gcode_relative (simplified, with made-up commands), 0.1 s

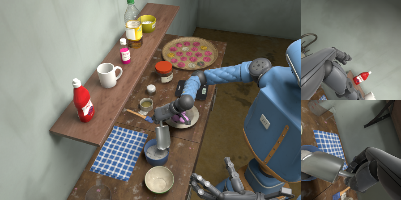R 551 -310 251, -3 -41 -91, 98 -17 4, 9, tips 17 33 123, 25 60 125, 6 58 124, -14 43 56. L 585 200 612, 13 -98 13, -99 -13 -1, 96, tips 17 13 122, 29 -106 124, 6 -107 125, -18 -107 121. Camera 851 511 1310, -21 -67 -72, -94 35 -5

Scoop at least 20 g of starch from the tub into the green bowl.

T1 G91 G1 X11.1 Y-5.9 Z2.9 A-3.7 B0.6 C2.6 S0.0
